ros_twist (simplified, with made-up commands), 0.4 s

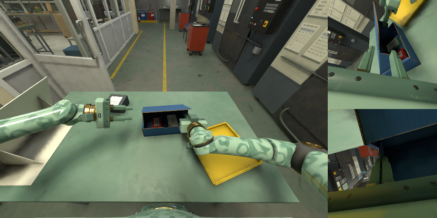R 504 -119 119, 91 7 -41, -6 100 4, 2. L 449 148 202, 27 -91 -30, -45 16 -88, 34. Base. Head 0 46. Camera 138 0 550, 69 0 -72, 0 -100 0

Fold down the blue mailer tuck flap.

right_twist: {linear: {x: 0.000, y: 0.000, z: 0.000}, angular: {x: 0.00, y: 0.00, z: 0.00}}
right_gripper: {position: 0.004}
left_twist: {linear: {x: -0.001, y: -0.041, z: 0.008}, angular: {x: -0.59, y: 0.37, z: -0.12}}
left_gripper: {position: 0.040}
cmd_vel: {linear: {x: 0.000, y: 0.000}, angular: {z: 0.000}}
head: {pan: 0.00, tilt: 0.00}
